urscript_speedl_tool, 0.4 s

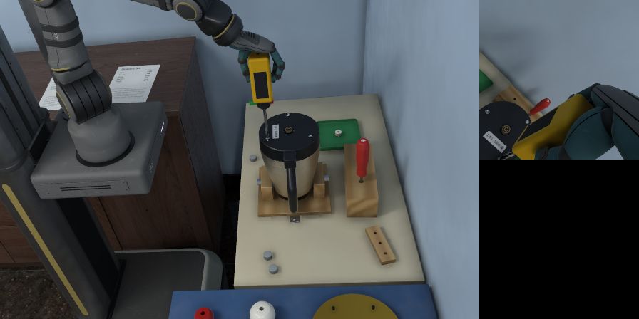R -26 579 886, 1 100 1, 100 -1 -5, 36, tips 12 12 104, 17 60 105, 4 61 105. Base. Camera 952, -9 67 74, 99 13 0

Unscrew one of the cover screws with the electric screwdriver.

speedl(in_tool([0.000, 0.000, 0.000, 0.00, 0.00, 0.00]), a=5)
rq_move(188)
set_thumb([0.000, 0.000, 0.000])
set_index([0.000, 0.000, 0.000])
set_middle([0.000, 0.000, 0.000])
set_base([0.000, 0.000, 0.000])
